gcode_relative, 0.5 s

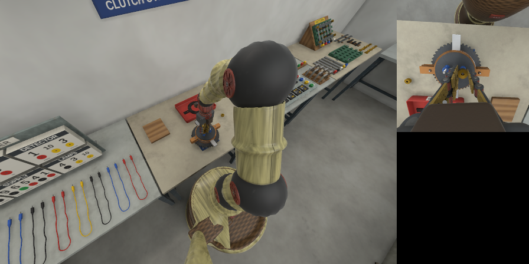R 403 -139 148, 0 0 -100, -9 100 0, 24. Camera 32 151 880, 44 -29 -85, -55 -83 0

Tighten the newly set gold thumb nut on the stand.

G91 G1 X0.2 Y0.4 Z-0.3 A0.1 B0.1 C20.0 S39.4
